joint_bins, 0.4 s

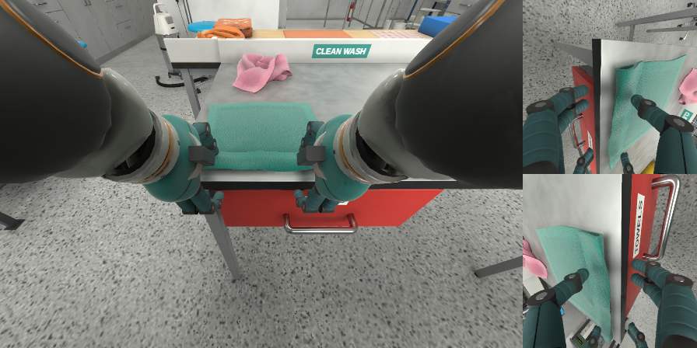R joints 100 35 -122 127 25 -69 -41, 393 -74 815, 58 10 -81, -81 0 -59, 60, tips 0 -39 146, 12 38 147, -12 38 147. L joints 100 36 -124 128 25 -67 -40, 391 82 813, 57 -10 -82, 82 1 57, 60, tips 0 39 145, 12 -38 146, -12 -38 147. Torso joints 483. Base. Head 0 48. Camera 187 0 1037, 67 0 -74, 0 -100 0

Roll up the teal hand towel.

114 118 122 123 106 109 137 121 128 128 128 128 128 128 128 128 128 114 119 124 122 107 110 137 121 128 128 128 128 128 128 128 128 128 128 128 128 128 128 128
